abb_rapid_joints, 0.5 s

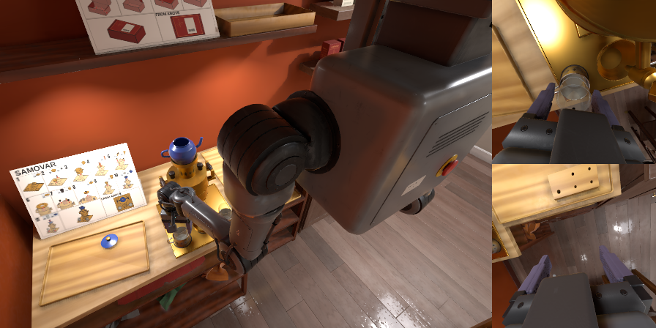R joints -15 5 -5 120 25 -96 -14, 367 -270 1028, 16 -1 -99, -7 -100 0, 94. L joints 2 -2 12 78 12 -80 -56, 423 329 868, 0 0 -100, -53 -85 0, 71. Torso joints 664. Base. Camera -185 415 1732, 63 -40 -67, -51 -86 3
T_ROB_R: MoveAbsJ [-15.0,5.4,-4.5,120.1,24.6,-96.2,-14.3], vmax, fine, tool0;
T_ROB_R: g_MoveTo 94.0;
T_ROB_L: MoveAbsJ [2.3,-1.6,12.1,78.2,12.1,-79.8,-55.9], vmax, fine, tool0;
T_ROB_L: g_MoveTo 70.9;
Set_torso [663.7];
Set_base [0.0,0.0,0.0];

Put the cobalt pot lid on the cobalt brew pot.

T_ROB_L: MoveAbsJ [1.6,-1.4,11.5,80.4,12.4,-81.4,-55.7], vmax, fine, tool0;
T_ROB_L: g_MoveTo 80.4;
Set_base [0.1,0.0,0.0];
